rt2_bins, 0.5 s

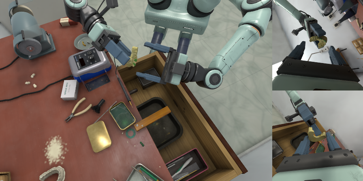R 535 -66 960, 37 86 -35, 68 0 73, 57. L 524 -15 959, 19 -93 30, 84 -1 -54, 81. Camera 803 75 1343, -40 -19 -90, -34 94 -4

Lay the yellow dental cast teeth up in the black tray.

0 128 128 128 128 128 128 108 130 111 130 128 128 128 35
